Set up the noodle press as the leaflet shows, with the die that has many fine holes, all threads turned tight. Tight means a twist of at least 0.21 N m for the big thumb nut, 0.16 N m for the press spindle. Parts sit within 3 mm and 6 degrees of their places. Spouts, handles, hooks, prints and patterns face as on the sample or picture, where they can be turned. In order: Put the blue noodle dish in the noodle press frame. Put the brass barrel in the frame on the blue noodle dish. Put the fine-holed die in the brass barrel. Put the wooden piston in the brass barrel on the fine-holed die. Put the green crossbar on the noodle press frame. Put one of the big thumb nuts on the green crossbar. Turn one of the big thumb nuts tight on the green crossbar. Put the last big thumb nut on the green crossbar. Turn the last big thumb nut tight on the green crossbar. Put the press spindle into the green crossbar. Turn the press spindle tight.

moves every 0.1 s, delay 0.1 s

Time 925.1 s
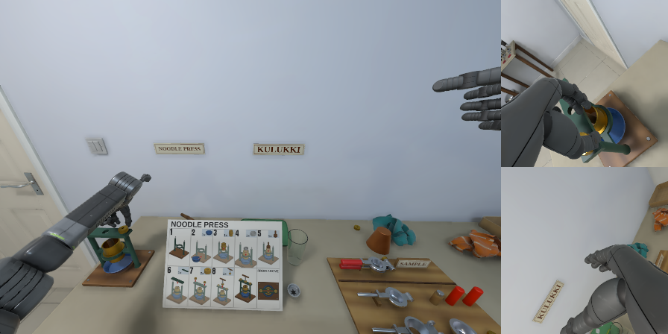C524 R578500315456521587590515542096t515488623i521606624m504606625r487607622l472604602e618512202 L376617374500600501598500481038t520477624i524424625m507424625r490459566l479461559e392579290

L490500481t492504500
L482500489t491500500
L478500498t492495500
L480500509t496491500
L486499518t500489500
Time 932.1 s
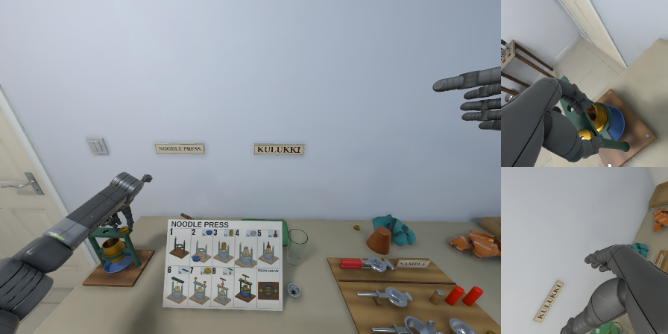C524 R578499315456521587590515542096t515488623i521606624m504606625r487607622l472604602e618512203 L376617374500600500598500481044t517483624i524424625m507424625r490459566l479461559e393580290

L490499481t495499500
L482500489t494496500
L479500495t494492499
L485500494t496487499
L494500489t499483499
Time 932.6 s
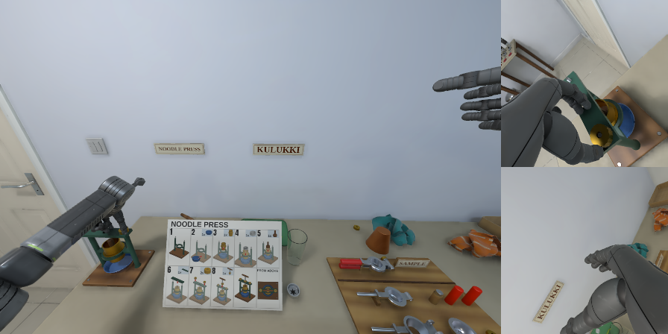C524 R578499315456521587590515542096t515488623i521606624m504606625r487607622l472604602e618513203 L372617368501600501598500481055t514495624i524424625m507424625r490459566l479461559e387581285

L511500490t502485499
L527500497t503498500e502501502
L529498509t502503501
L522497517t502505501
L511498514
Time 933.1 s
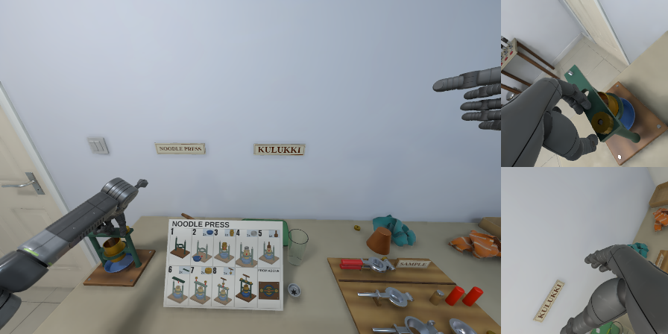C524 R578499315456521587590515542096t515488623i521606624m504606625r487607622l472604602e619512203 L379617366500600501598500481040t514479624i524424625m507424625r490459566l479461559e387581284

L504499507
hold
Lt500501500
hold
hold
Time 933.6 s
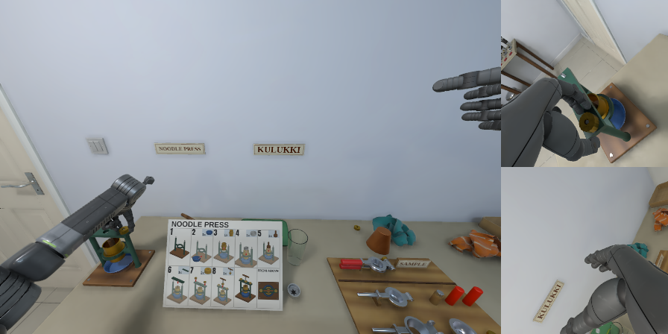C524 R578499315456521587590515542096t515488623i521606624m504606625r487607622l472604602e618512203 L381617369500600500598500481043t515482624i524424625m507424625r490459566l479461559e391581288

L500500500t500497500i500503500m500503500
L499501500t500495500i500505500m500505500
L499501500t500495500
Lt500495500i500505500m500505500
Lt500496500i500505500m500505500
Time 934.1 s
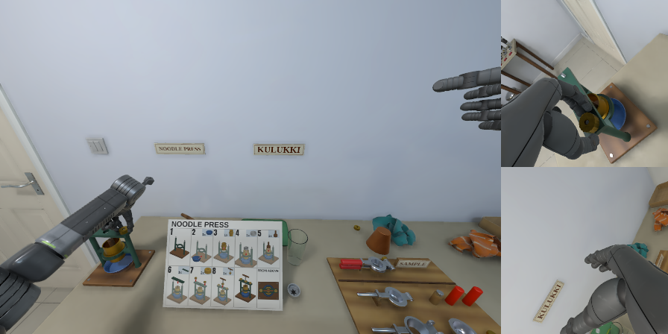C524 R578499315456521587590515542096t515488623i521606624m504606625r487607622l472604602e618512203 L381617369500600500598500481034t515478625i524429625m507429625r490459566l479461559e390581287

Lt500496500i500505500m500505500
Lt500495500i500505500m500505500
Lt500495500i499500500m499500500
Lt500499500i499501500m500501500
L501499500500502500500t501485496i499508498m499508497r500500498l500500499
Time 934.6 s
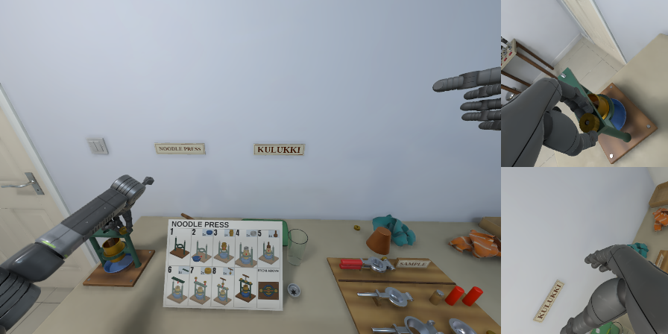C524 R578499315456521587590515542096t515488623i521606624m504606625r487607622l472604602e618513203 L381617369500600501598500481025t515473625i524433626m506433626r490459566l479461559e390581287

L501500500500505500500t503472490i498516495m499515494r500500497l500500497
L501500500500511500500t504464484i497520493m499520491
L501499499500519500500i497519493r500500497l501499497
L500499499500526500500t504465484i497520493r500500497
L500499500500529500500l501499498
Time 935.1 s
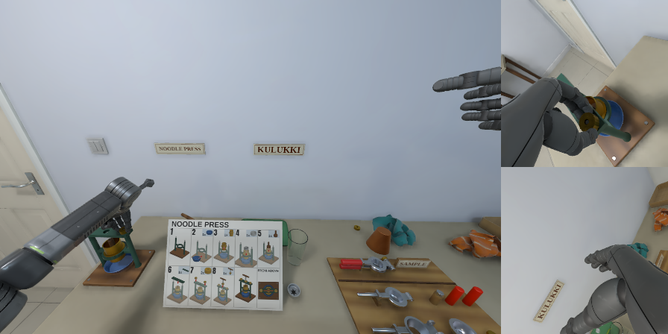C524 R578499315456521587590515542096t515488623i521606624m504606625r487607622l472604602e618512203 L381617369500600500593500463020t517470624i523434625m505435625r490459562l479460556e388581284

L501499501500530500500t499465484r500500497l500500498
L501499501500530500500
L502499502501526500500t493466484i498522492m501515493r500499497l500500498
L502499502501519500500e490495487
L502499501500495500500t490466484r500499498l500499498
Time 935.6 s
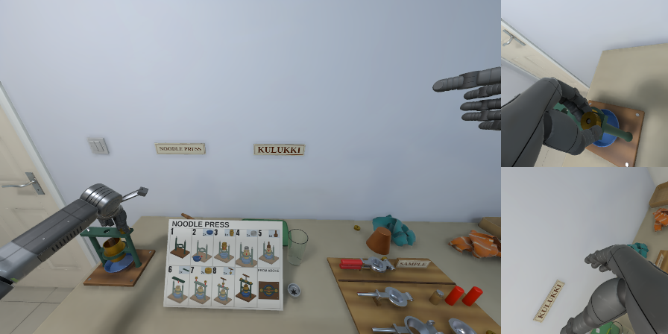C524 R578499315456521587590515542096t515488623i521606624m504606625r487607622l472604602e619513203 L380617369500600500566501425019t524470624i522434625m505438625r490459558l479460553e380581275

L502499501499489500500
Lt489466484r500499498l500499499
hold
L501500501t490466484i498521493r500499499
L501500501500501500500
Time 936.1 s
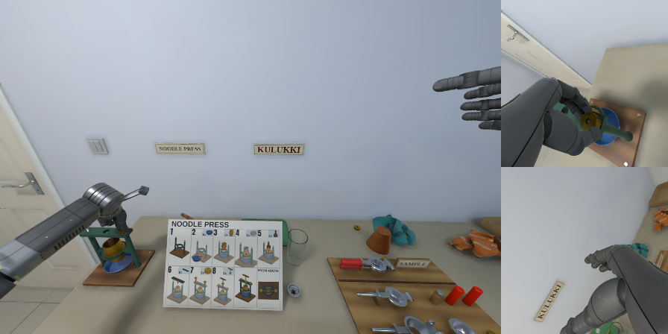C524 R578499315456521587590515542096t515488623i521606624m504606625r487607622l472604602e618512203 L380617369499600500572500431020t521470624i523434626m506437625r490458556l478458551e380580275

L501500501500505500500t489466484
L501500501500507500500
Lt488466484
hold
hold
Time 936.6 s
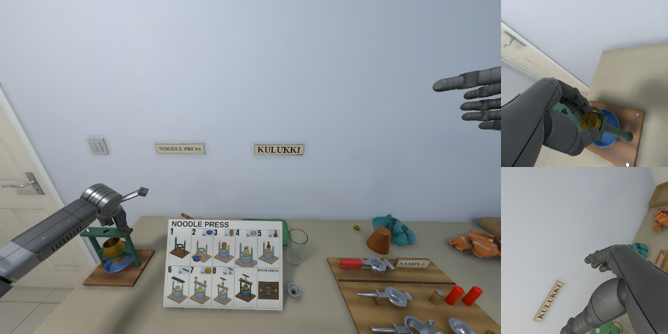C524 R578499315456521587590515542096t515488623i521606624m504606625r487607622l472604602e618512203 L380617369499600500568501427020t520470624i523434626m506437625r490457556l478458551e379580275

L501499501t494476492i499514496m500510496
L501498501t498494499i500503499m500503499
Lt501500500i500499500m500499500
Lt501501500i499498500m500498500
L501497501t500501499i499498500m500498500
L501496501500501500500t500502500i500498500m500498500
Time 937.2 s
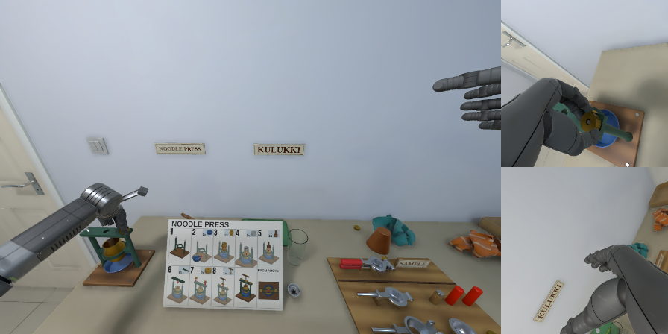C524 R578499315456521587590515542096t515488623i521606624m504606625r487607622l472604602e619512203 L380617369499600500568500426024t519473625i523432626m505435626r490457556l478458551e380580274

L501492500t499507500i500494500m500494500r500501502l500501501
L501487500t497509500i501493500m501489499r500503503l501503503
L504481503500502500500t497507500i501495500m501491500r500502506l501502505
L508477508500503500500t497503500m501496500r500501504l500501503
L515476513500505500500r500500503l500500502
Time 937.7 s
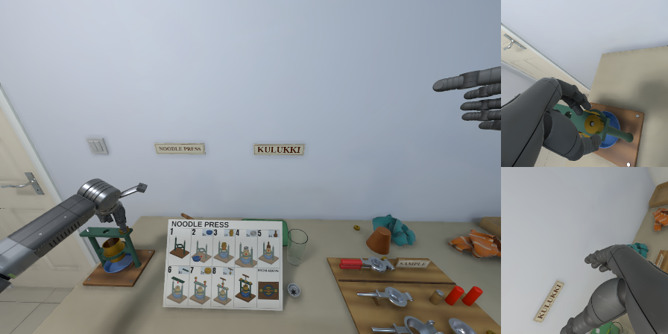C524 R578499315456521587590515542096t515488623i521606624m504606625r487607622l472604602e618512203 L381612369500600500567500425042t517481624i523425626m506424625r490460560l479461554e380578275

L520478517500507499500m500501500r500500502l500500502
L520481516500507499500r500500502
L516485514500506500500r500500502
L509491508r500500502l501500502
Lr500500502
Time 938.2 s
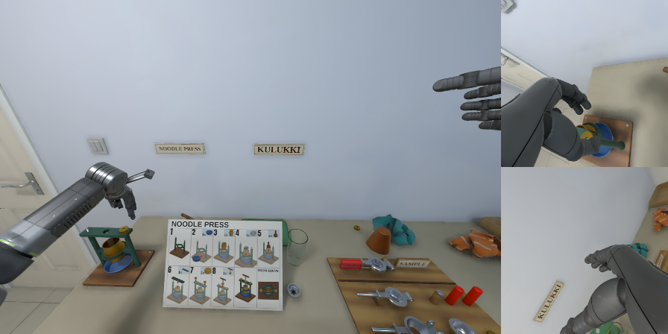C524 R578499315456521587590515542096t515488623i521606624m504606625r487607622l472604602e618512203 L389602376500600500559500419043t515482624i524424626m506424625r490460564l478461557e384576283

Ll500500502
Ll500500501
hold
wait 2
B501495497
B504485491
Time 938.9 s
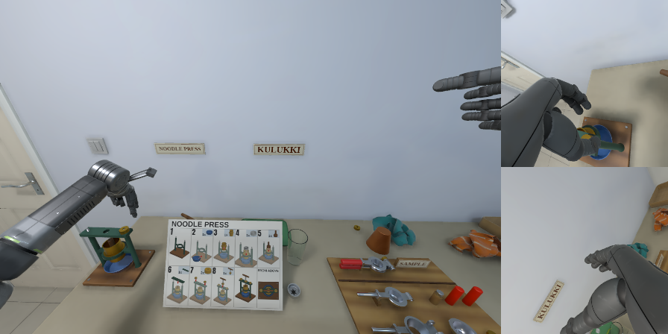C524 R578499315456521587590515542096t515488623i521606624m504606625r487607622l472604602e618512203 L390601377500600500558500419043t515482624i524424626m506424625r490460566l479461559e385575283

L502498500500501500500 B507473484
L507497502 B509463478
B511454472
B512446467
B513441464
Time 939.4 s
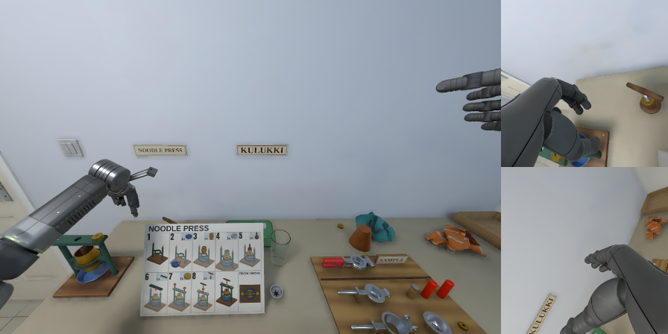C524 R579499315456521587590515541096t515488623i521606624m504606625r487607622l472604602e621513203 L391601377501600500557500418043t515482624i524424626m506424625r490460566l479461559e387575284

B514436462
B515434461
B515436461
B514438462
B513442465
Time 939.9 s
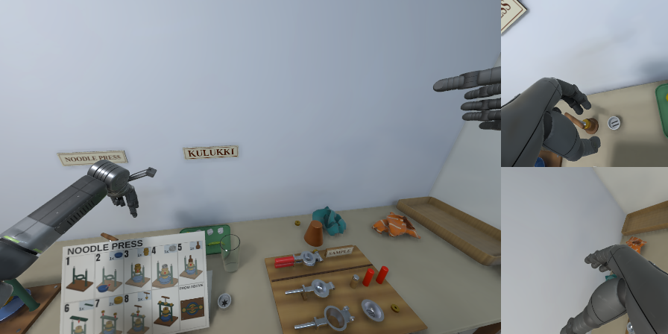C524 R578499315456521587590515541096t515488623i521606624m504606625r487607622l472604602e618513203 L390601377500600500557500418043t515482624i524424626m506424625r490460566l479461559e385575283

B511449469
B510458474
B508467480
B506477486
L496501499 B503489493
